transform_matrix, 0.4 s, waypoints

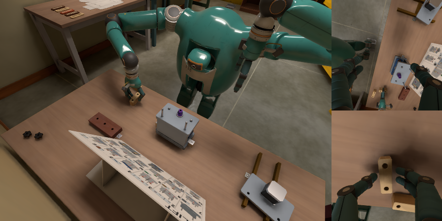R 404 -228 31, 0 0 -100, 17 -99 0, 40, tips 0 -29 145, 12 28 146, -12 28 146. L 318 223 332, 0 0 -100, 98 21 0, 107, tips 0 63 145, 12 -62 146, -12 -62 146. Base. Camera 870 254 682, -57 -33 -75, -56 83 6
right matrix: 0.986 0.169 -0.002 0.404 0.169 -0.986 -0.001 -0.228 -0.002 0.000 -1.000 0.031; gripper: 0.040; thumb: 0.000 -0.029 0.145; index: 0.012 0.028 0.146; middle: -0.012 0.028 0.146
left matrix: -0.213 0.977 0.002 0.318 0.977 0.213 -0.001 0.223 -0.001 0.002 -1.000 0.332; gripper: 0.107; thumb: 0.000 0.063 0.145; index: 0.012 -0.062 0.146; middle: -0.012 -0.062 0.146
base: 0.000 0.000 0.000

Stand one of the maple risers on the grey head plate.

right matrix: 0.986 0.169 -0.001 0.404 0.169 -0.986 -0.001 -0.228 -0.001 0.000 -1.000 0.027; gripper: 0.032; thumb: 0.000 -0.025 0.145; index: 0.012 0.023 0.146; middle: -0.012 0.024 0.146
left matrix: -0.213 0.977 0.002 0.318 0.977 0.213 -0.001 0.224 -0.001 0.002 -1.000 0.333; thumb: 0.000 0.063 0.146
